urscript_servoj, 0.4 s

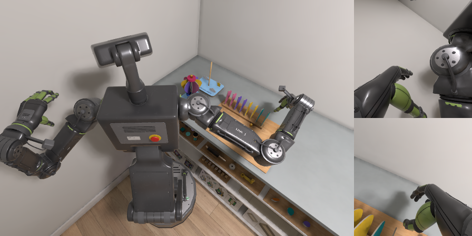R joints 114 129 -100 90 91 -57 6, 220 -695 120, 27 22 -94, 73 -68 4, 56, tips 15 11 125, 24 82 125, 6 82 126, -10 40 66, -21 39 59. L joints 138 138 -10 131 148 -109 7, 8 342 374, 69 14 -71, -73 17 -66, 96, tips 15 12 123, 21 -106 124, 4 -106 125, -13 -107 122, -28 -104 102. Torso joints 438. Base. Camera -441 -162 879, 61 3 -79, 0 -100 -4
servoj([1.9815, 2.2532, -1.7512, 1.5631, 1.5934, -0.9964, 0.1108]) # right
rq_move(105) # right
set_thumb([0.015, 0.011, 0.125]) # right
set_index([0.024, 0.082, 0.125]) # right
set_middle([0.006, 0.082, 0.126]) # right
set_ring([-0.010, 0.040, 0.066]) # right
set_little([-0.021, 0.039, 0.059]) # right
servoj([2.4118, 2.4121, -0.1810, 2.2785, 2.5753, -1.9106, 0.1292]) # left
rq_move(0) # left
set_thumb([0.015, 0.012, 0.123]) # left
set_index([0.021, -0.106, 0.124]) # left
set_middle([0.004, -0.106, 0.125]) # left
set_ring([-0.013, -0.107, 0.122]) # left
set_little([-0.028, -0.104, 0.102]) # left
set_torso([0.438])
set_base([0.000, 0.000, 0.0000])

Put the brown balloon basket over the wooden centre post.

servoj([2.0457, 2.3410, -1.7363, 1.3206, 1.7610, -1.1138, -0.2335]) # right
rq_move(106) # right
servoj([2.4160, 2.4125, -0.1836, 2.2811, 2.5753, -1.9116, 0.1293]) # left
set_torso([0.439])
